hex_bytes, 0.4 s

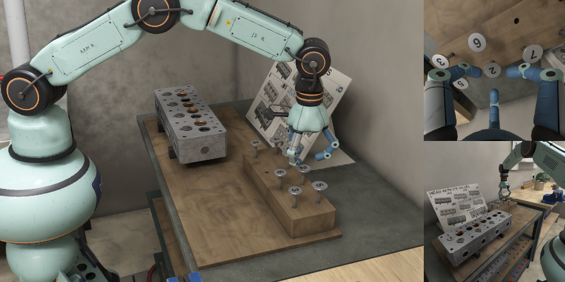R 202 544 953, -1 100 1, 63 0 78, 46, tips 0 -31 133, 27 15 132, -27 16 133. Base. Camera 681, -2 45 89, 100 4 0

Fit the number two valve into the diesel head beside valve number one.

7F47F8826800800800AD3800800800800800800800800800800800800
